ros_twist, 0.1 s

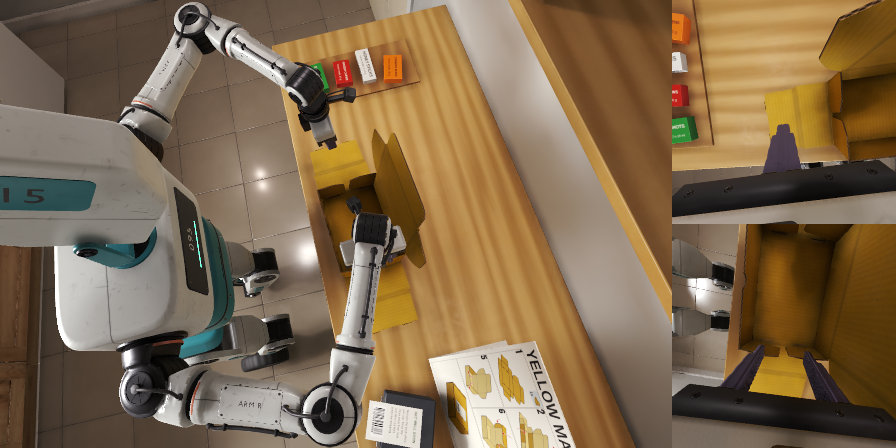R 484 -87 944, 2 1 -100, 100 1 2, 72. L 471 254 948, 13 2 -99, 2 -100 -2, 0. Base. Camera 410 -283 1852, 1 33 -94, 96 -26 -8

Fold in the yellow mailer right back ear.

right_twist: {linear: {x: 0.000, y: 0.000, z: 0.000}, angular: {x: 0.00, y: 0.00, z: 0.00}}
right_gripper: {position: 0.074}
left_twist: {linear: {x: 0.045, y: 0.196, z: -0.092}, angular: {x: 0.12, y: 0.37, z: -0.03}}
left_gripper: {position: 0.000}
cmd_vel: {linear: {x: 0.000, y: 0.000}, angular: {z: 0.00}}
